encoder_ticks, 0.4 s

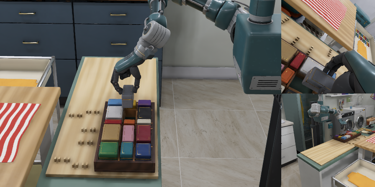R joints 111 30 -109 123 65 -77 100, 476 -5 947, -4 0 -100, 100 -4 -4, 32, tips 15 20 124, 24 67 126, 7 68 125, -10 42 56, -22 41 51. Torso joints 631. Base. Camera 411 1326 1647, 1 -88 -47, -100 -2 1
3307,2394,807,3446,2788,1171,3181,32,15,20,124,24,67,126,7,68,125,-10,42,56,-22,41,51,631,0,0,2048

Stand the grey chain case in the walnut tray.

3273,2363,799,3445,2747,1180,3198,17,17,35,122,23,59,123,6,61,123,-11,43,56,-22,42,51,632,0,0,2048
